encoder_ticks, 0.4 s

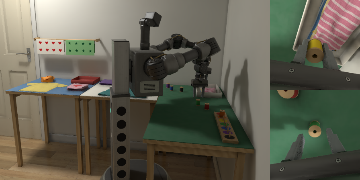R joints 109 -10 -113 90 -64 19 106, 469 52 832, 0 0 -100, -100 10 0, 50. L joints 112 27 -124 75 -72 24 36, 621 310 873, 0 0 -100, 98 -18 0, 31. Torso joints 604. Base. Camera -301 -1629 1332, 17 95 -25, 99 -17 1
3293,1938,767,3076,1318,2268,3256,50,3320,2351,642,2898,1225,2326,2459,31,604,0,0,2048

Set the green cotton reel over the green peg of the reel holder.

3288,1936,765,3073,1321,2261,3257,50,3320,2351,642,2898,1225,2326,2459,22,604,0,0,2048
